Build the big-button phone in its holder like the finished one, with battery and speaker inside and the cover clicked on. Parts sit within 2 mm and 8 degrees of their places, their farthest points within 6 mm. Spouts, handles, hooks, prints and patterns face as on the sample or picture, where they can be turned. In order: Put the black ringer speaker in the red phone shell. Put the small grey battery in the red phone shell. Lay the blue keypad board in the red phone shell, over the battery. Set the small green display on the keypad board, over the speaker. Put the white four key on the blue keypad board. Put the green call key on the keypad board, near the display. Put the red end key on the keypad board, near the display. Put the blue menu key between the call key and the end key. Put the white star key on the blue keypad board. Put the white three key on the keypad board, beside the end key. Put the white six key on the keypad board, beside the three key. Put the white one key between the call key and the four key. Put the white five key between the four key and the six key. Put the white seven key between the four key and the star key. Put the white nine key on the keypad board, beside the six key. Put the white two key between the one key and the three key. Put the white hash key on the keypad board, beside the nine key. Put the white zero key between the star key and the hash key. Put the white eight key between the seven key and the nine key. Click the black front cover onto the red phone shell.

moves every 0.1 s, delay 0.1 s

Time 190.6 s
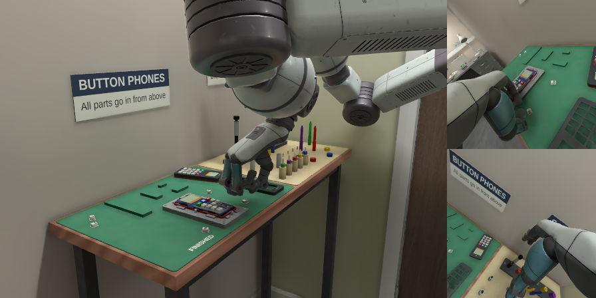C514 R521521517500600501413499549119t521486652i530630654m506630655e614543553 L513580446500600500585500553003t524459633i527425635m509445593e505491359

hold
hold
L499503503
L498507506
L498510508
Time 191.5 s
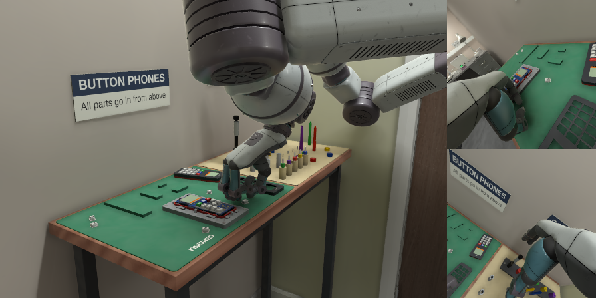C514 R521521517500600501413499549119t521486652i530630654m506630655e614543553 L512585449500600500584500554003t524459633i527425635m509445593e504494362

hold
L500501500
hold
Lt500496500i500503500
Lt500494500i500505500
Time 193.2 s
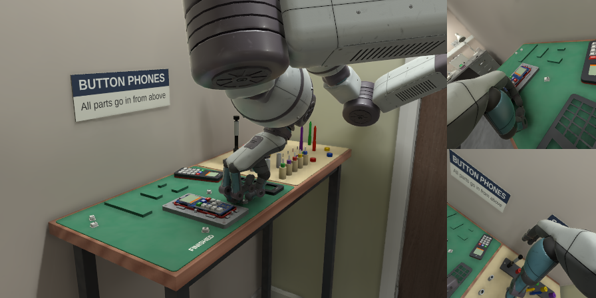C514 R521521517500600501413499549119t521486652i530630654m506630655e614543553 L512586449500600500584500554000t524455634i527428636m509445584e504495363

L500498500m500500496e500497502
L500496500e500495502
L500493500m500499498e500494500
L500492500500501500500
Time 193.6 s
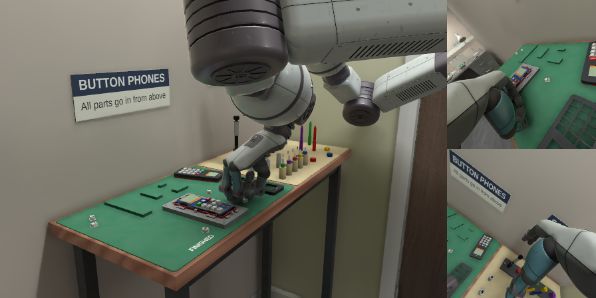C514 R521521517500600501413499549119t521486652i530630654m506630655e614543553 L512585449500600500584500554000t524455634i527428636m509445579e504494363

L499491499500504500500
L498492498500510500500
L496493497500520500500
L495494495500529500500e504481469
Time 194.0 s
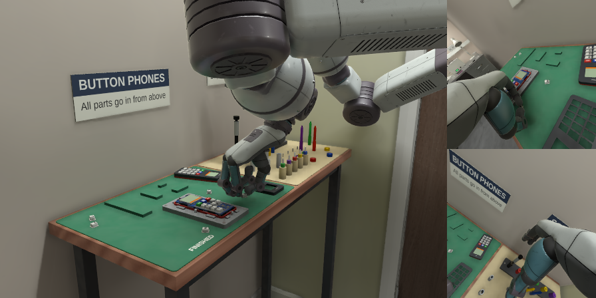C514 R521521517500600501413499549119t521486652i530630654m506630655e614543553 L512581449500600500589500545000t524455634i527428636m509445579e504491360

L494494493500536500500e508481459
L493494493500540500500e511481449
L493495492501542500500e516484444
L493497492501542499500e519487443
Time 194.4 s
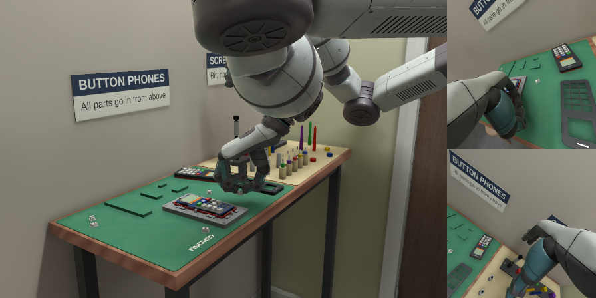C514 R521521517500600501413499549119t521486652i530630654m506630655e614543553 L509579447500600499600500497000t524455634i527428636m509445579e507484346

L493496492501542499500e522490444
L493497492501542499500e523491449
L493497493501542500500e521487456
L493498493501541499500e518485467
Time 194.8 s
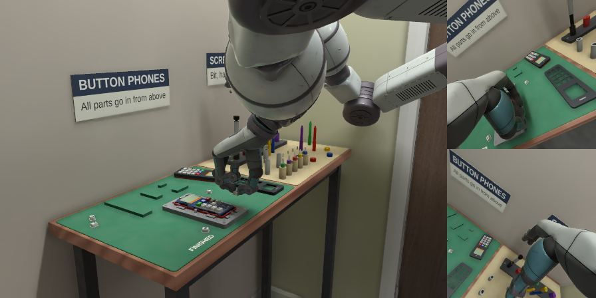C514 R521521517500600501413499549119t521486652i530630654m506630655e614543553 L507578444500600498582499442000t524455634i527428636m509445579e514479325

L494499493501538499500e513484477
Re501498500 L493497494501535499500e509477489
L495500495501531499500e503473501
L495499497501524499500
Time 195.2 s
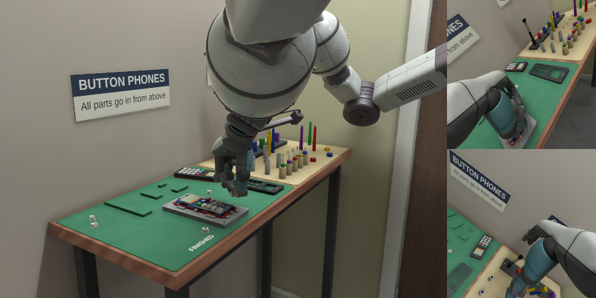C514 R521521517500600501413499549119t521486652i530630654m506630655e614543553 L505578441499600499542499409000t524455634i527428636m509445579e520472316

L496499498501519499500
L497501497500518499500e497477515
L495500497500518499500e498492508
L495500497500518499500e500512496
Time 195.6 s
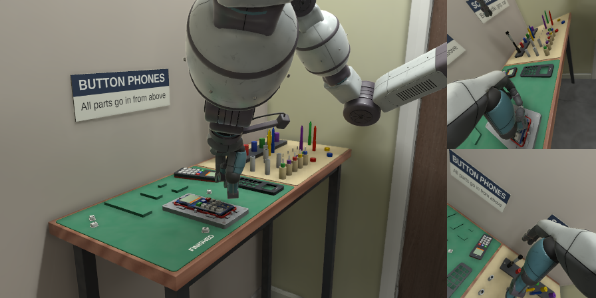C514 R521521517500600501413499549119t521486652i530630654m506630655e614543553 L504578440500600500515500401000t524455634i527428636m509445579e519462320

L497499498500519499500e501529488
L498501496500521500500e501537487
Re501501500 L497501496500521500500e500533492
L496501496500523499500e498525499
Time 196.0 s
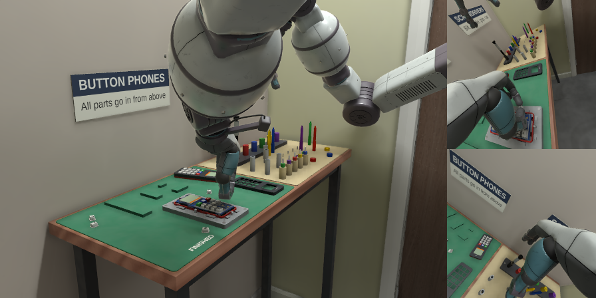C514 R521521517500600501413499549119t521486652i530630654m506630655e614543553 L502578439500600500488500401000t524455634i527428636m509445579e519470317

L497501497500526499500e494518508
L497501498500523500500
L498501499500516500500
L499500499500508500500
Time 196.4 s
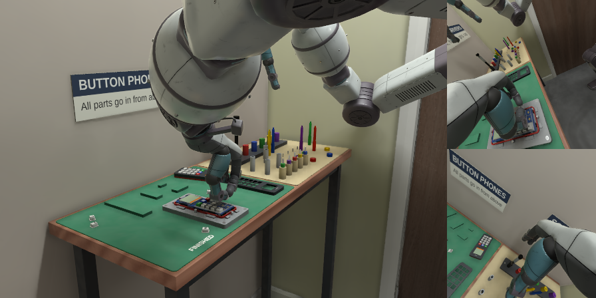C514 R521521517500600501413499549119t521486652i530630654m506630655e614543553 L501578437500600500457500409000t524455634i527428636m509445579e518478318

hold
L500500500500501500500
hold
hold
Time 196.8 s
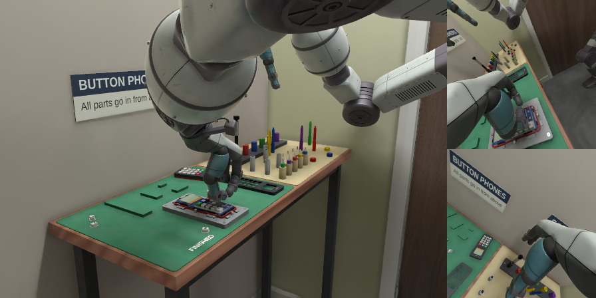C514 R521521517500600501413499549119t521486652i530630654m506630655e614543553 L501578437500600500453500412000t524455634i527428636m509445579e517480319

hold
hold
L498503498
L497506496
L497507497
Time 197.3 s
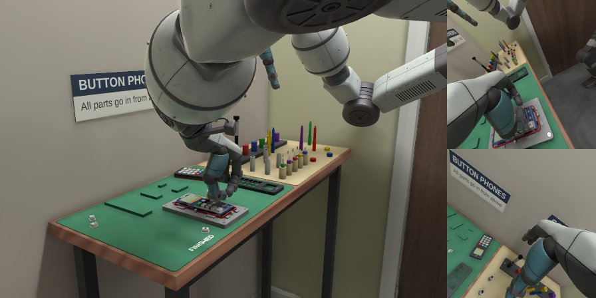C514 R521521517500600501413499549119t521486652i530630654m506630655e614543553 L500578437500600500453500412000t524455634i527428636m509445579e517480320

L498506498
L499505500
L500504500
L500502500
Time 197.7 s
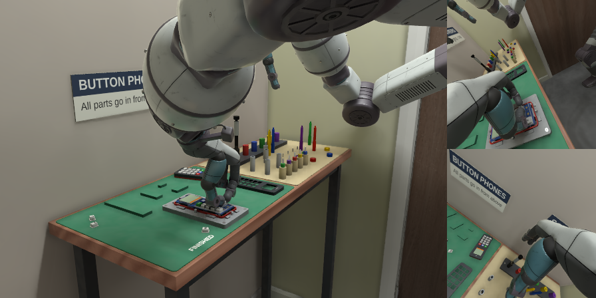C514 R521521517500600501413499549119t521486652i530630654m506630655e614543553 L499581436500600500453500412000t524455634i527428636m509445579e517481319

Lt500496498i500504498
Lt500499499i500502499
Lt500501500i500499500
hold
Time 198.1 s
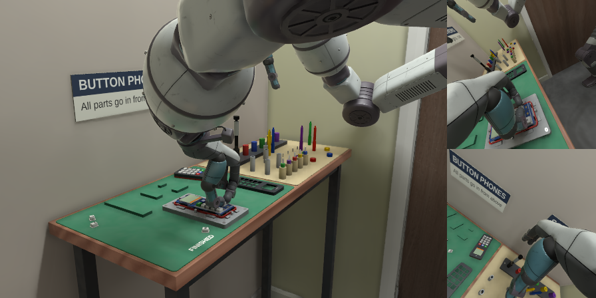C514 R521521517500600501413499549119t521486652i530630654m506630655e614543553 L499581436500600500453500412000t524455634i527428636m509445579e517481320

Lt500501500i500498500
Li500499500
Lt500501500
hold
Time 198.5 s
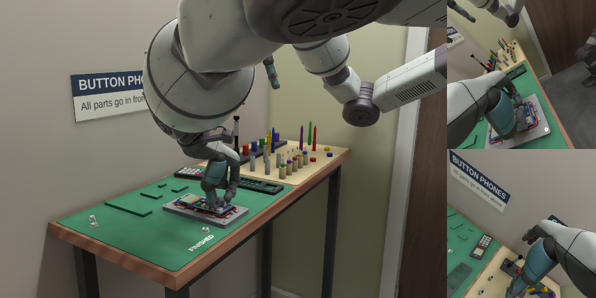C514 R521521517500600501413499549119t521486652i530630654m506630655e614543553 L499581436500600500453500412000t524456633i527427636m509445579e517481320

Lt500501500
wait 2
L500498500t500501501
L500496500
L500493500m500501503
L499491500500499500500t500500499m500500507e501494499
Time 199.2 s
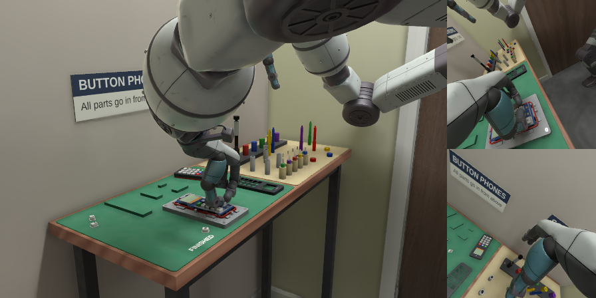C514 R521521517500600501413499549119t521486652i530630654m506630655e614543553 L499581436500600500453500412001t524457634i527427636m509445579e517481319

L494490498500496500500m500502509e502491497
L487491496500492500500m500501509e503493495
L474493492500484500500m499500506e506495490
L462493488500476500500m499499504
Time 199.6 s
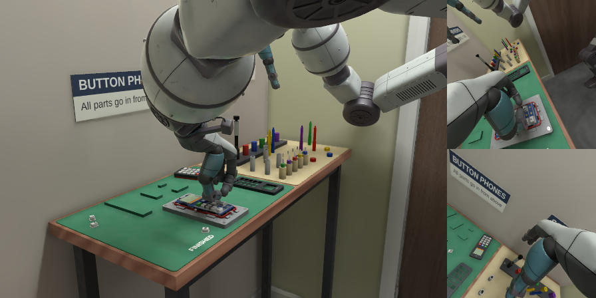C514 R521521517500600501413499549119t521486652i530630654m506630655e614543553 L497577436500600500458500409000t524457633i527427636m509447588e518479318

L451493485500470500500
L449498483500467500500
L446498484500466501500e507499489
L446499484500465501500m500500501e505502492
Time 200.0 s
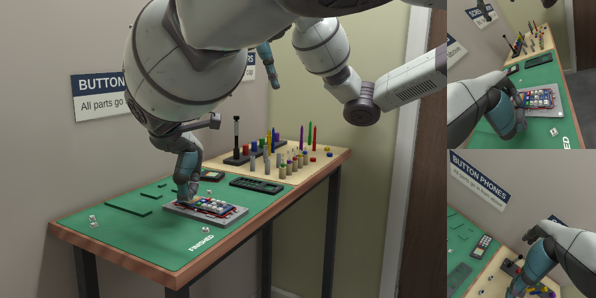C514 R521521517500600501413499549119t521486652i530630654m506630655e614543553 L479575430501600500495500400001t524457633i527427636m508446592e521477313

L446502484500465501500e502503497
L446502484500466501500e500502500
L446504484500466501500e497502505
L447507484500466501500e495502508
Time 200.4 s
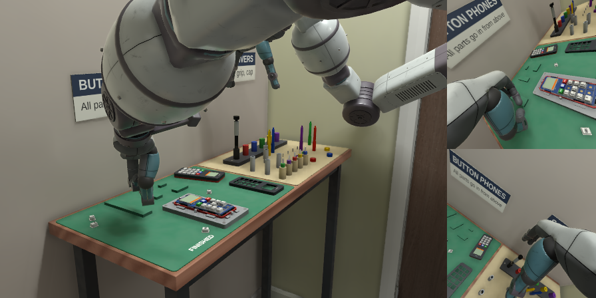C514 R521521517500600501413499549119t521486652i530630654m506630655e614543553 L458575424501600500541499409001t524457633i527427636m508446593e522478312

L451507487500469502500e492501513
L460510488499474502500e491501515
L472509492499482501500
L483509495499489501500
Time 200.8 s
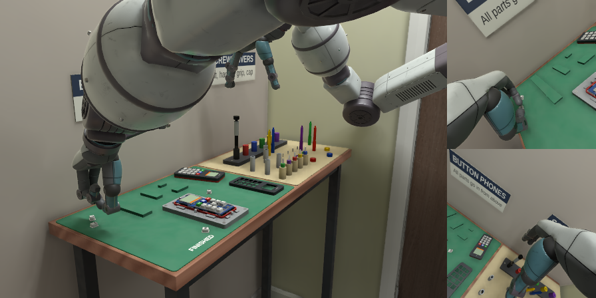C514 R521521517500600501413499549119t521486652i530630654m506630655e614543553 L439578418501600500575499434001t524457633i527427636m508446593e519478316

L492507497
L497503499500498501500
hold
L501500500500500501500
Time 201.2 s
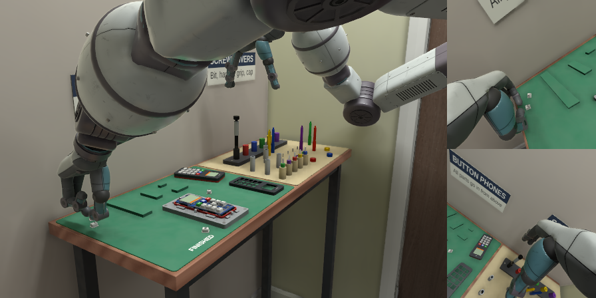C514 R521521517500600501413499549119t521486652i530630654m506630655e614543553 L434580416501600500582499442001t524457633i527427636m508446593e518479318

hold
hold
hold
L500503504
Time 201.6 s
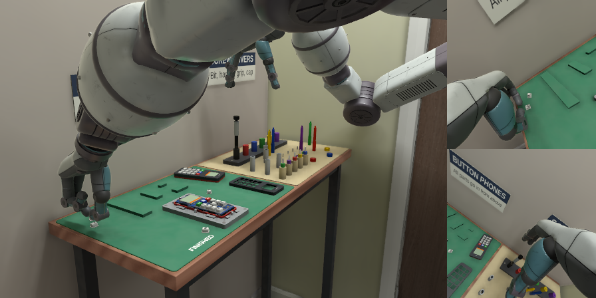C514 R521521517500600501413499549119t521486652i530630654m506630655e614543553 L434580416500600500582500442001t524457633i527427636m508446593e518479318

L500507508
L500510509
L499510507
L499509504
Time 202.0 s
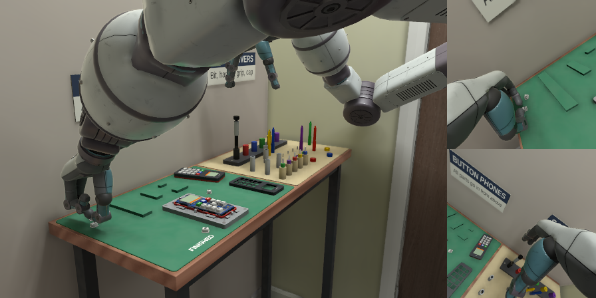C514 R521521517500600501413499549119t521486652i530630654m506630655e614543553 L434583419500600500581500442001t524457633i527427636m508446593e517480320

L500508502
L500505501
L500503501
hold
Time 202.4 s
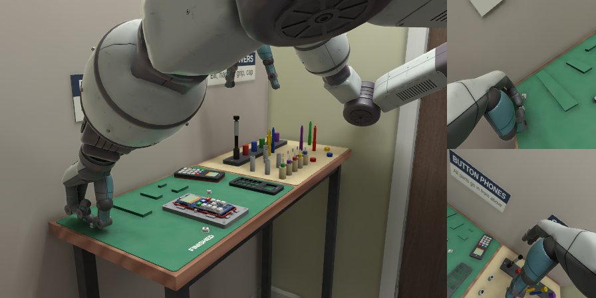C514 R521521517500600501413499549119t521486652i530630654m506630655e614543553 L434586420500600500582500442001t524457633i527427636m508446593e516482322

hold
Lt500499500i500503499
Lt500495500i500506499
hold
Lt500496500i501505500
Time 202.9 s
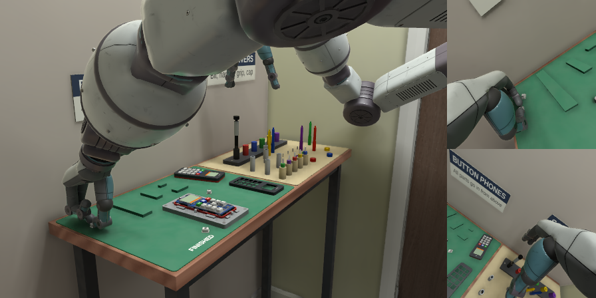C514 R521521517500600501413499549119t521486652i530630654m506630655e614543553 L434586420500600500582500442000t524456633i527429635m508446593e516482322

Lt500500499i500501499
Lt501497498i501503498m500500497
Lt501496497i501504497m500501496
Lm500500496
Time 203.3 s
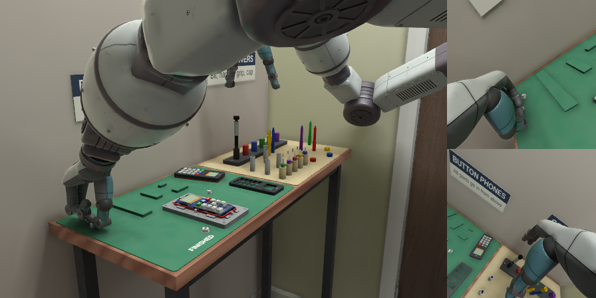C514 R521521517500600501413499549119t521486652i530630654m506630655e614543553 L434586420500600500582500442000t524455633i527430636m508446592e516482322

Lt501495498i501505498m501500496
Lm501500496
Lm500500496
Li500505497m500500496
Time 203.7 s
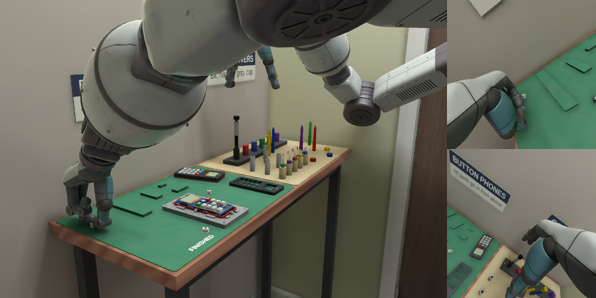C514 R521521517500600501413499549119t521486652i530630654m506630655e614543553 L434586420500600500582500442000t524455633i528431636m509446587e516482322

L500499500
L500498500m500500496
L500495500
L500492500
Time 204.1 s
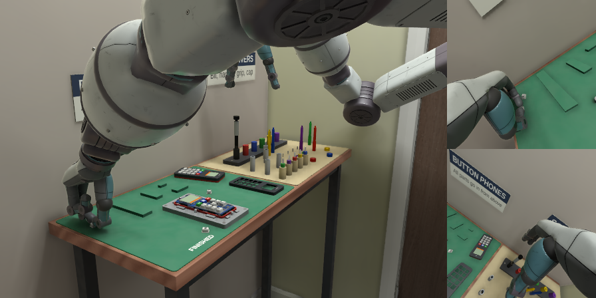C514 R521521517500600501413499549119t521486652i530630654m506630655e614543553 L434586420500600500582500442000t524455634i527431636m509446582e516482322

L502490500500502500500t501494497m500499498
L504490501500506500500e501493498
L509491502500513500500
L514492504500521500500
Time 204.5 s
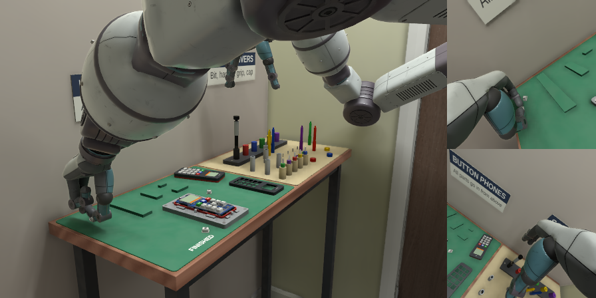C514 R521521517500600501413499549119t521486652i530630654m506630655e614543553 L435582420500600500579500439000t524455634i527431636m509445579e517480321

L517493504500526500500
L519494505500529499500e505517490
L520495506500530499500e506527489
L521496506500532499500e503527495
